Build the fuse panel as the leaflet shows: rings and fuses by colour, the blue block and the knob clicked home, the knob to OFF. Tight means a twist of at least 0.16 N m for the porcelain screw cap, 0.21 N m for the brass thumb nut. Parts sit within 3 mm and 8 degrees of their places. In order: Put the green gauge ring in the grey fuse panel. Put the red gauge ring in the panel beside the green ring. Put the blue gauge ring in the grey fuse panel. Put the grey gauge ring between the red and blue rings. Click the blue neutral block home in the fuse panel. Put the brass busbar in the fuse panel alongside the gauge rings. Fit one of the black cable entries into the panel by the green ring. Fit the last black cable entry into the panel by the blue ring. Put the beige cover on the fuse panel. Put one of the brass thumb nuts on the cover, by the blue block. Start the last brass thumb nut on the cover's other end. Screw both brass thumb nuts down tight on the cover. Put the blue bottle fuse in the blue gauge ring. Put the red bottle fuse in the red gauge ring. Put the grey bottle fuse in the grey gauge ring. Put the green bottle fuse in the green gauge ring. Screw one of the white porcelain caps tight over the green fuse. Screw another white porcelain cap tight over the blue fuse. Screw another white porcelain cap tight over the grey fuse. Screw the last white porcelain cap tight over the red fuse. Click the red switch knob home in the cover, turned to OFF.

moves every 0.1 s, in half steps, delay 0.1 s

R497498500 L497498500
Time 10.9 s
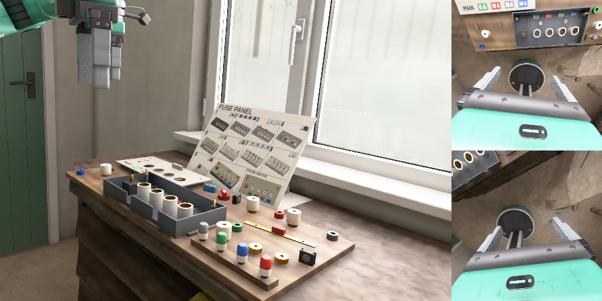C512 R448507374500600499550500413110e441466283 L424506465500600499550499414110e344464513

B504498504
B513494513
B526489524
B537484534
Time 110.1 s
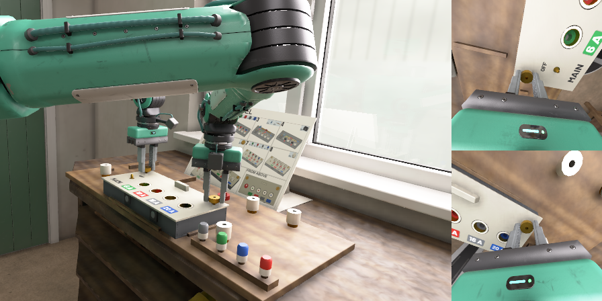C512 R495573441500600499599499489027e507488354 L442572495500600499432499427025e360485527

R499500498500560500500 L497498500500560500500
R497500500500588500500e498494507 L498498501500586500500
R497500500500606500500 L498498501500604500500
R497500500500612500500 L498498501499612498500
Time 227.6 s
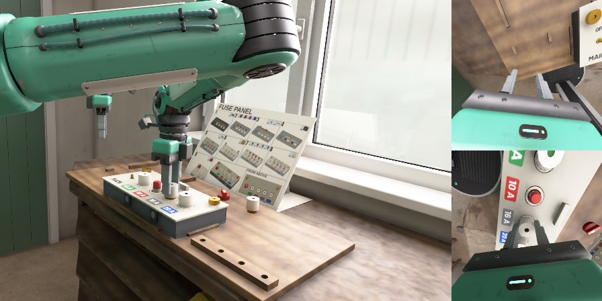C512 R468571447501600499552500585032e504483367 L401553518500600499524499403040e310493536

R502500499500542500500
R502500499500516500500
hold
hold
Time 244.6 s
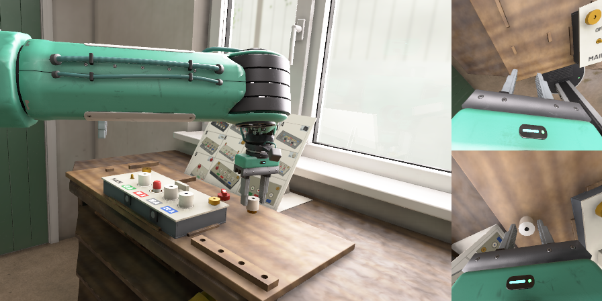C512 R520581461500600498413499452045e505503373 L402553518500600499524499403040e310493536

hold
R499498498502500499460
R499498498502500499460
R500498497500500500461
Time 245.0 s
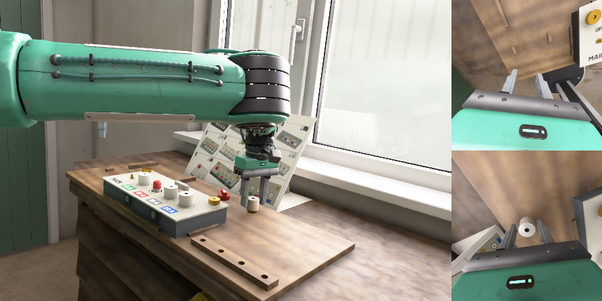C512 R520582462501600499413500452032e505503373 L402553518500600499524499403040e310493536

hold
hold
hold
R496484498500498500500
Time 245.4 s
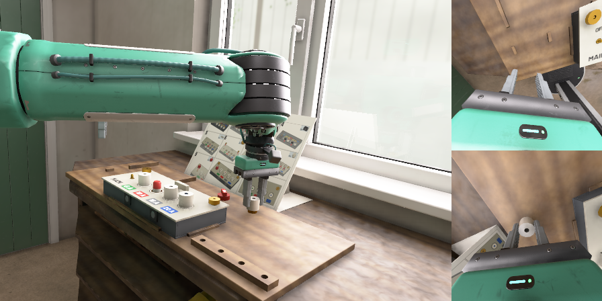C512 R521582461500600499413500452032e505503373 L402553518500600499524499403040e310493536

R487468498500492500500
R473438497500478500500
R454416495500462500500e499456493
R428416493500442500500e498452491
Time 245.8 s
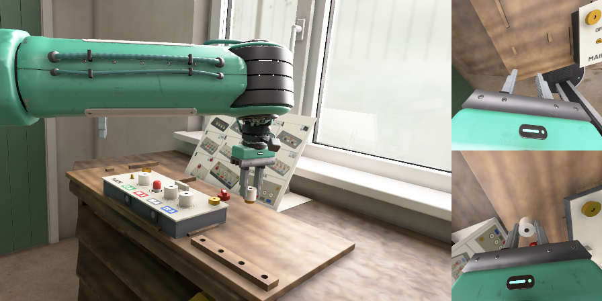C512 R515570461501600499422500438032e505497370 L402553518500600499524499403040e310493536

R407434490500422500500
R387462489498404501500
R373486488498392501500
R369498489498388501500
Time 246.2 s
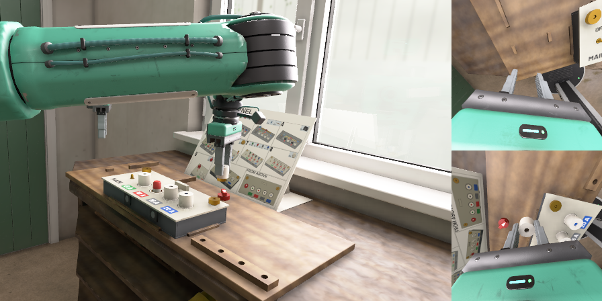C512 R492561460501600499479499402032e505492369 L401553518500600499524499403040e310493536

R369500489498390501500e494500526
R379500488498400501500e490496535
R394500491500412503500e490500535
R420500493500430503500
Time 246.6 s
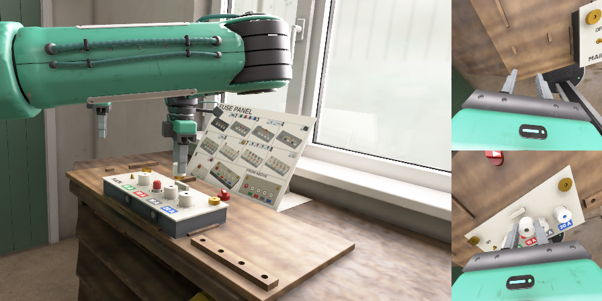C512 R466561458501600499552498414032e503491375 L401553518500600499524499403040e310493536

R444502493500452503500
R468506496500472500500
R485510497500488500500
R495506497500496500500
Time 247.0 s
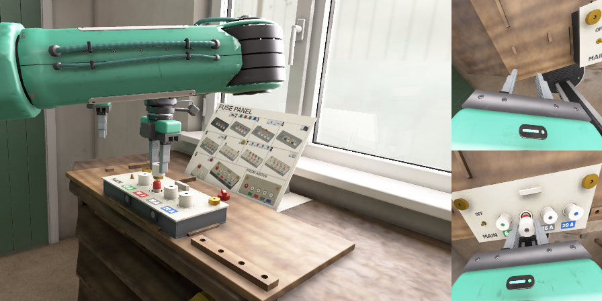C512 R458562457501600499571498430032e502492378 L401553518500600499524499403040e310493536

hold
hold
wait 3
R499502498
R500506500
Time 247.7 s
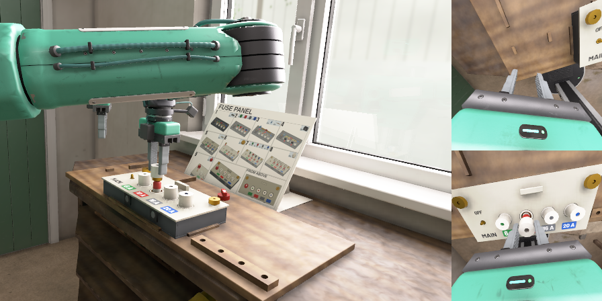C512 R458563457501600499572498430032e502492378 L401553518500600499524499403040e310493536

R500510500
R500510497
R500510497
R500512497
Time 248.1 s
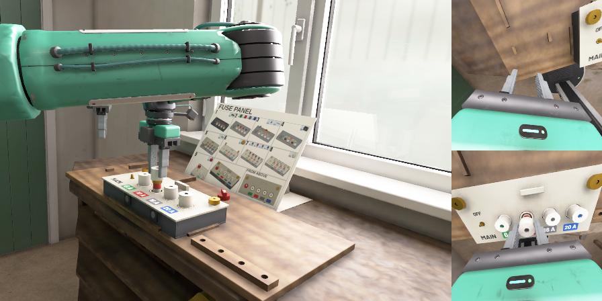C512 R458565457501600498572498430032e503494379 L401553518500600499524499403040e310493536

R499516498
R499516498
R500516497
R500514497
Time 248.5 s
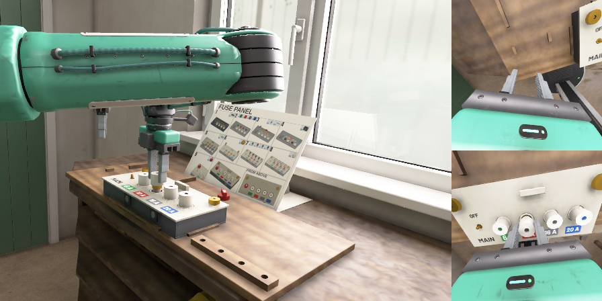C512 R458569458501600498572498430032e503496379 L401553518500600499524499403040e310493536

R500510497
R499504498
hold
hold
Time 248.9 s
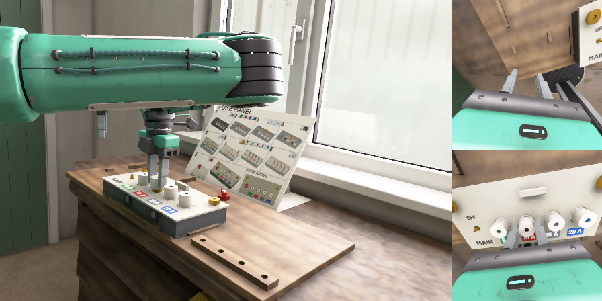C512 R458571457501600499572499430032e503497379 L401553518500600499524499403040e310493536

R500502497500528500500
R500502497500558500500e500496500
R500502497500584500500
R499502498500602500500
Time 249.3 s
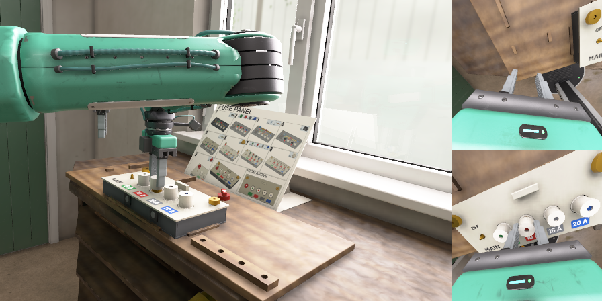C512 R458571457500600499541499409032e503496379 L401553518500600499524499403040e310493536

R500502500500610500500
R500502500499612498500e500498503
R502502499499612498500
R502502499499612498500
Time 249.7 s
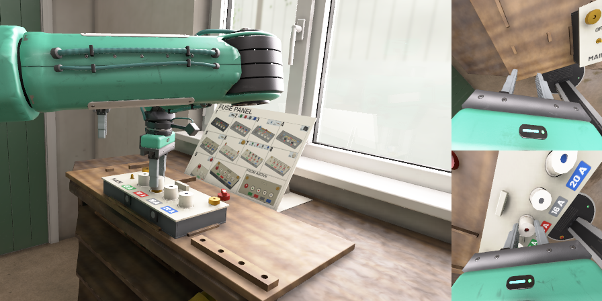C512 R458571457500600499460499408032e503495379 L401553518500600499524499403040e310493536

R502502499499612498500e498496504
R502502499499612498500
R502502499499612498500
R502502499499612498500e498496504
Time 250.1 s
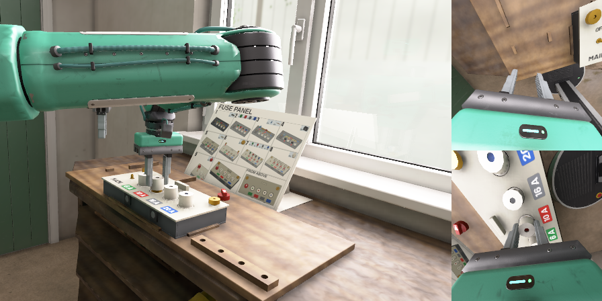C512 R458571457500600499405500468032e502495379 L401553518500600499524499403040e310493536

R502502499499610498500
R502502499499610498500
R502502499499612498500e498494504
R502502499499612498500
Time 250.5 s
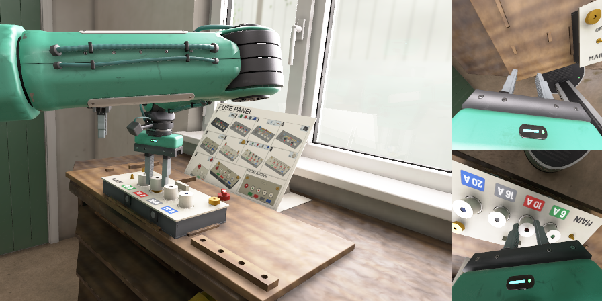C512 R458571457500600499412501548032e502493379 L401553518500600499524499403040e310493536

R502502499499612498500
R502502499499612498500
R502502499499612498500e498494504
R500502497499612498500
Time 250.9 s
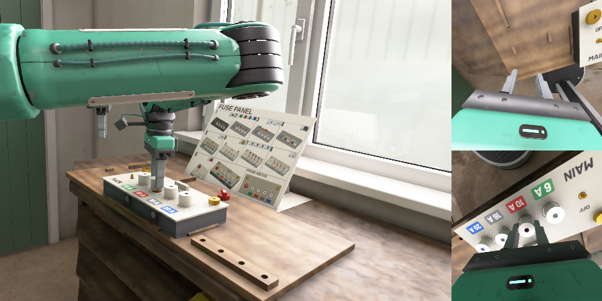C512 R458571457500600499477501597032e502492380 L401553518500600499524499403040e310493536

R500502497499612498500
R500502497499610498500e497490505
R500502497497594500500
R500502497497572500500
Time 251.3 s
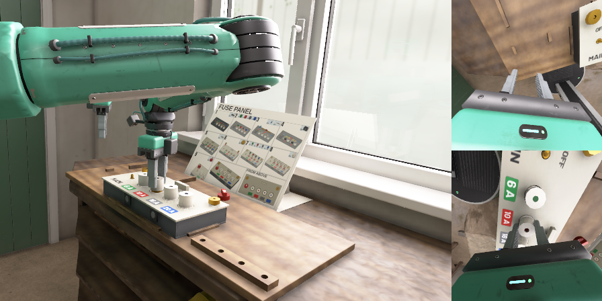C512 R458571457501600499552500586032e502490380 L401553518500600499524499403040e310493536

R500502497497540500500
R500502497498514501500
hold
hold
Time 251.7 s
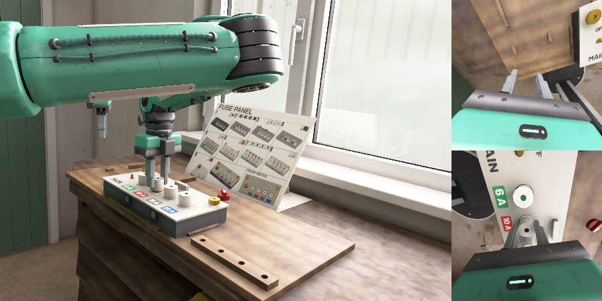C512 R458571457501600499566500575032e502490380 L401553518500600499524499403040e310493536

R500502497498484501510
R500500497498462501508
R500500497498432501500
R499498498500404500500e500504503
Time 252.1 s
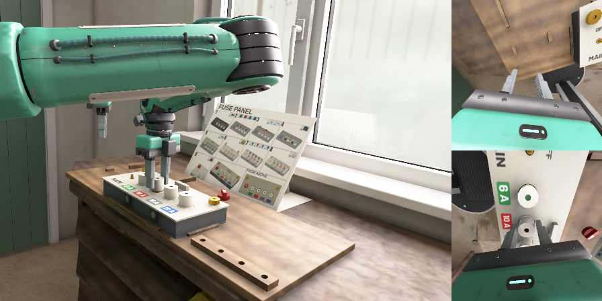C512 R458572457500600499542501591040e502491380 L402553518500600499524499403040e310493536

R499496498500390500500
R499496498500388500500
R500498497501388502500
R500498497501388502500e502506499
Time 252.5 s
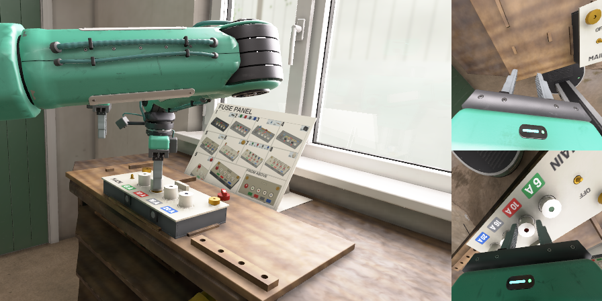C512 R458571458501600499461502592040e502493380 L401553518500600499524499403040e310493536

R500498497500388500500
R499498498500388500500
R499498498501388502500
R500498497501390502500e500504500
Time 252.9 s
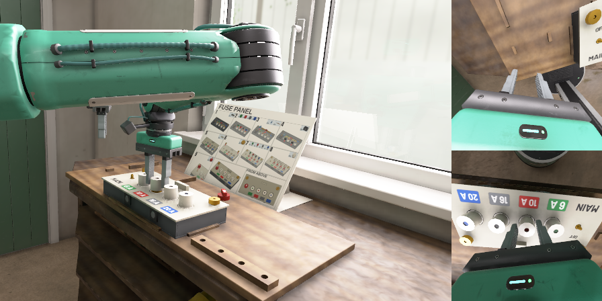C512 R458571458501600499405501532040e502494380 L401553518500600499524499403040e310493536

R500498497500388500500
R499498498500388500500
R499498498501388502500
R500500497501388502500e500502500
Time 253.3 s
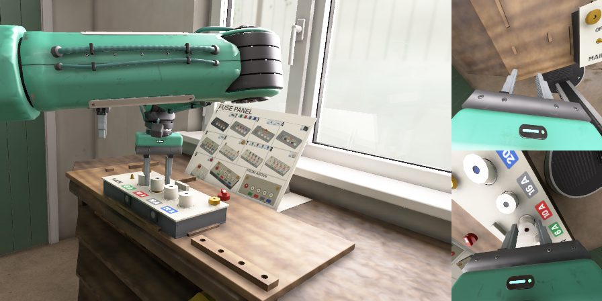C512 R458571458501600499413500450040e502495379 L401553518500600499524499403040e310493536

R500500497500390500500
R500498497500390500500
R500498497500388500500
R500498497501388502500
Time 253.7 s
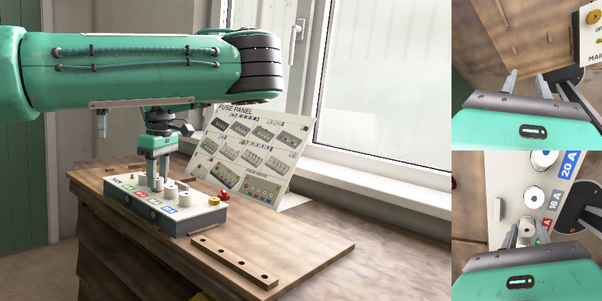C512 R458571457501600499479499402040e503496379 L401553518500600499524499403040e310493536

R499498498501388502500e498504504
R499498498500392500500
R499498498500414500500
R500500497500442500483
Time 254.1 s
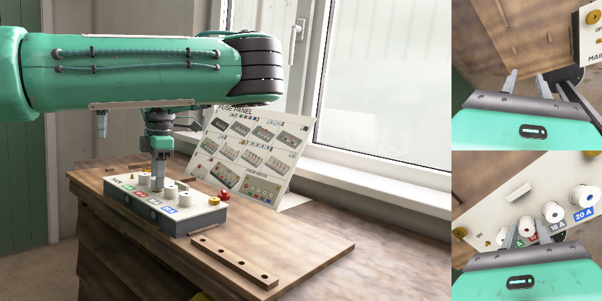C512 R458571458501600499553499415040e503497379 L401553518500600499524499403040e310493536

R500498497500470500500
hold
hold
R500500497500500500500
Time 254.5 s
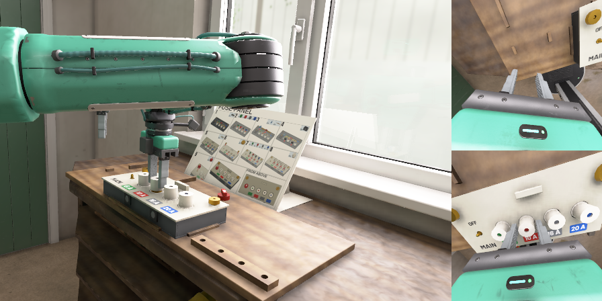C512 R458571457501600499564499423040e503497379 L401553518500600499524499403040e310493536

hold
R500500497
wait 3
R500500497500528500500
R500500497500558500500e497494505
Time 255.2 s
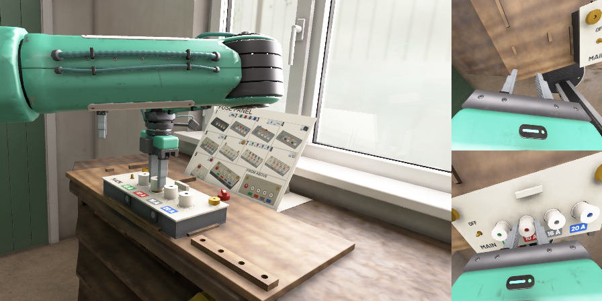C512 R458571457501600499562499421033e503497379 L401553518500600499524499403040e310493536

R500500497500582500500
R500500497500598500500
R500500497500606500500
R500500497499608498500
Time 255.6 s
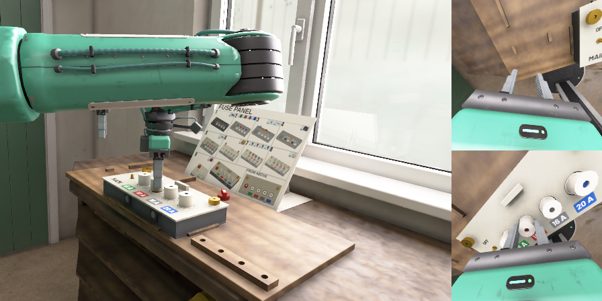C512 R458571457500600499501499400033e503496379 L401553518500600499524499403040e310493536

R500500497499608498500e498492504
R500500497499608498500
R500500497499608498500
R500500497500608500500
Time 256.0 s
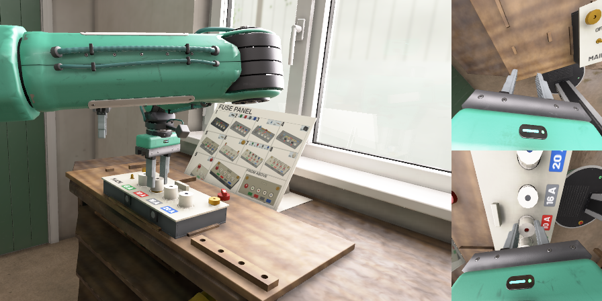C512 R458571457501600499428500430033e502495379 L401553518500600499524499403040e310493536

R500500497500608500500
R500500497499606498500e498494504
R502500499499608498500
R502500499499608498500
